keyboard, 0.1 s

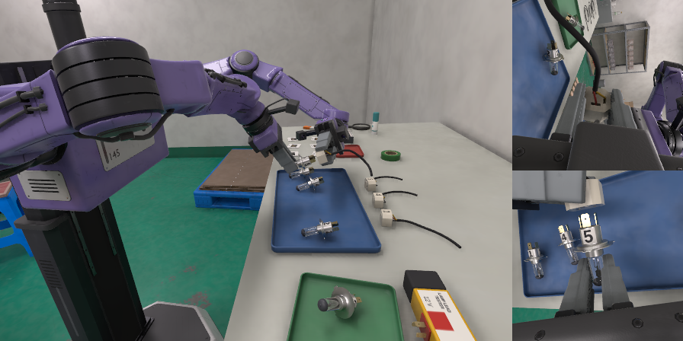R 65 266 663, 52 84 14, -5 20 -98, 15. L 147 243 657, -34 13 -93, -35 -94 -1, 29. Camera 382, -3 38 92, 100 7 0

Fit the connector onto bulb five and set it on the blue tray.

R> x15 L> a2 f1 x28
